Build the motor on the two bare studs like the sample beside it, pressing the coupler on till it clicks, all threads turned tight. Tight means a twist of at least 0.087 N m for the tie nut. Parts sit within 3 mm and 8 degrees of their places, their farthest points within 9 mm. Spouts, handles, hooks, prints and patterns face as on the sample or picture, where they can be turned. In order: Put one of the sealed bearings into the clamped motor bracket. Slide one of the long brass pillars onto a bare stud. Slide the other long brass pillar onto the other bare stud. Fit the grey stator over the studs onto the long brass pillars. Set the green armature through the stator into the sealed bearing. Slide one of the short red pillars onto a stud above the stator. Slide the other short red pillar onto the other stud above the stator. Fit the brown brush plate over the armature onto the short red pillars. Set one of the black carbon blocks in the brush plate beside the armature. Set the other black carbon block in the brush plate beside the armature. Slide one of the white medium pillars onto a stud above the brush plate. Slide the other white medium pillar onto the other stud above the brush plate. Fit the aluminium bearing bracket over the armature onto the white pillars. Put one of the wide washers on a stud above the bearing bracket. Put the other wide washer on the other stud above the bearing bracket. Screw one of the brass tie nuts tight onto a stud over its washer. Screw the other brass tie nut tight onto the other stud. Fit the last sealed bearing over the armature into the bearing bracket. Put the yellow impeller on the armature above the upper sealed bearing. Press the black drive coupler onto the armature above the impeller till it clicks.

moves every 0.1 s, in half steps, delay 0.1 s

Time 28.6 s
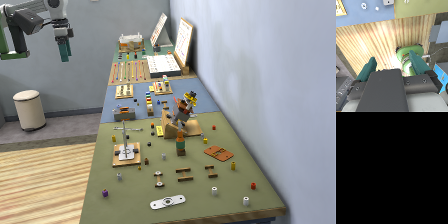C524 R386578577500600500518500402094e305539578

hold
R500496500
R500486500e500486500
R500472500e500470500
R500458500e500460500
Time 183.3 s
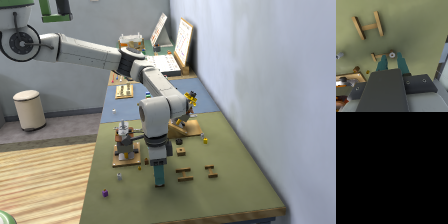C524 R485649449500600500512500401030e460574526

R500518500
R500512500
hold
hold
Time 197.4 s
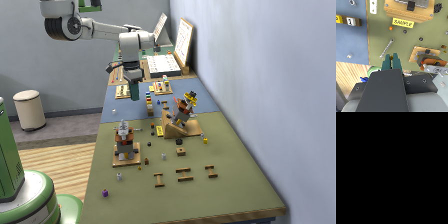C524 R459618545500600501544501410009e455565626

R494480395500518500500e592500389
R492480395500518500500e581498385
R492482395498518499500e567496382
R489486396500518500500e555496380
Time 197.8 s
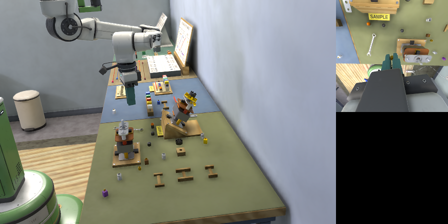C524 R458613522500600500532500405009e475564602

R488492395500518500500e544496380
R487498397498518499500e532498386
R489508409498516499500e520502401
R490518424500514500500e511506419
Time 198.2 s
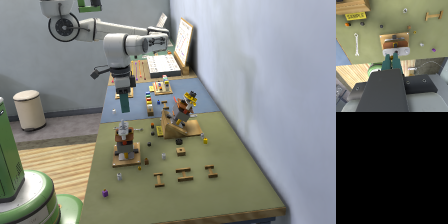C524 R455611499500600500519500402009e485563575

R492524452
R497522480498504499500
R500514496
hold
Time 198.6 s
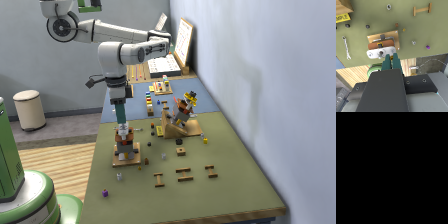C524 R454616488500600500512500401009e486565564

hold
hold
hold
R500510500
R500520500
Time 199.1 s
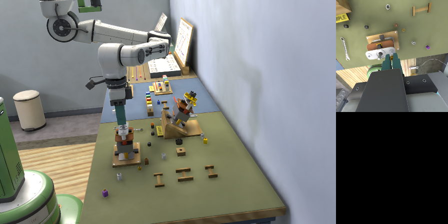C524 R454617488500600500511500401009e486566564

R499524502
R499522502
R500520500
R500516500
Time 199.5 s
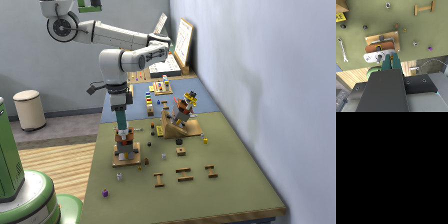C524 R454622488500600500512500401009e485568565

R500508500
hold
hold
R500500500500544500500e505482498
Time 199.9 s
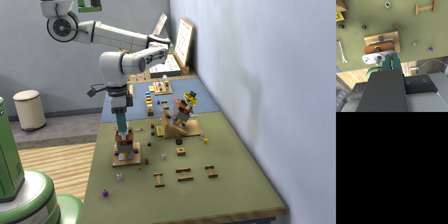C524 R454623488500600500512500401009e485570565

R500500500500588500500
R500500500501604498500e508468495
R500500500503606499500
R500500500502608501500e508468495
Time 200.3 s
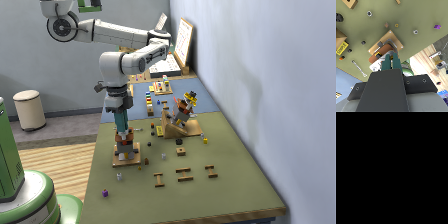C524 R454623488500600500453500412009e486565564

R500500500500608500500
R500500500500606500500e507468494
R500500500500606500500
R500500500501608498500
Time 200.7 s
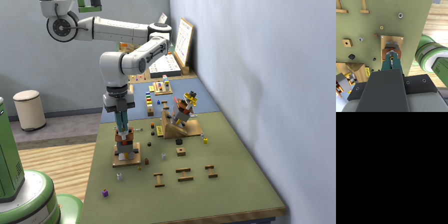C524 R454623488500600500404500472009e488558563

R500500500501608498500e505474493
R500500500500608500500
R500500500500606500500e504472495
R500500500500606500500
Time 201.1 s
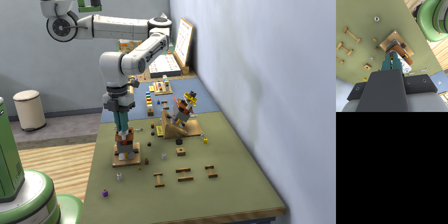C524 R454623488500600500413500550009e489553562

R500500500501608498500
R500500500501608498500e502482494
R500500500500606500500
R500500500500606500500e502476494
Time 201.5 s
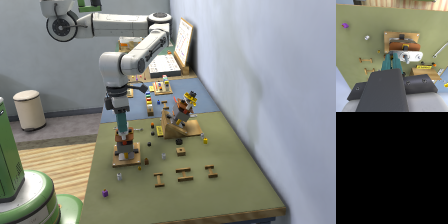C524 R454623488500600500475500597009e489549561

R500500500500608500500
R500500500500608500500
R500500500500608500500e499482491
R500500500501608498500
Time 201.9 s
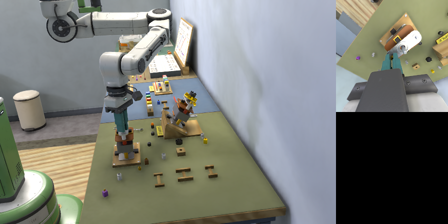C524 R454623488500600500552500586009e489545560

R500500500500606500500
R500500500500606500500e500486494
R500500500500600500510
R500500500500564500507
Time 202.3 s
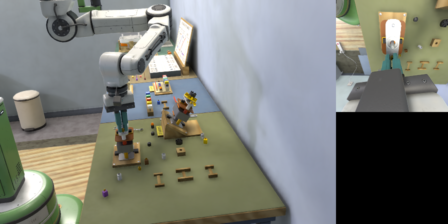C524 R454623488500600500597500524009e489541559

hold
hold
R500500500
hold
hold
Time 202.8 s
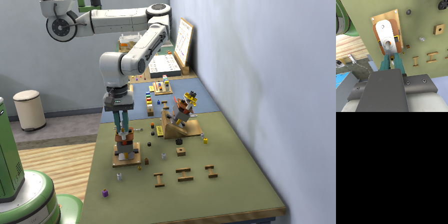C524 R454624488500600500600500505016e489540559

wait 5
R497500501
hold
R500500500
hold
R500500500500494500500
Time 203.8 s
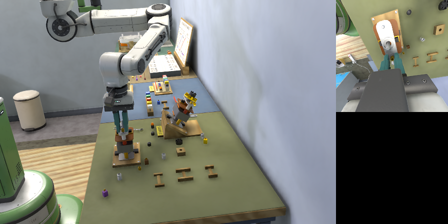C524 R454624488500600500600500505016e489540559

R500500500500456500500e500502500
R500498500500416500500
R500498500500396500500
R498500499500392500500e501510503
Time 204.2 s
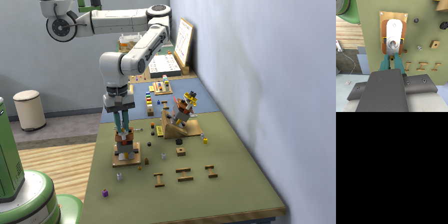C524 R454623488500600500589500545016e489541559

R500500500500392500500
R500498500500392500500
R500498500500390500500
R500500500500392500500e499516504
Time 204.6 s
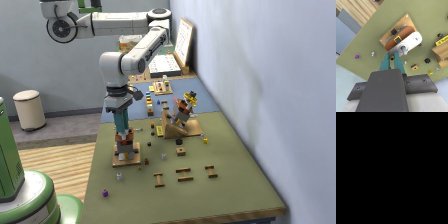C524 R454623488500600500529500596016e489545560

R500500500500392500500
R500500500500392500500e497516501
R500500500500392500500
R500500500500392500500
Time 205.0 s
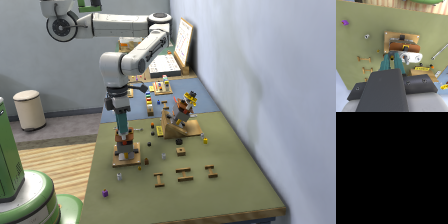C524 R454623488500600500451500587016e489549561

R497500501500392500500e498522506
R498498499500392500500
R500500500500392500500e497520503
R502500501500390500500
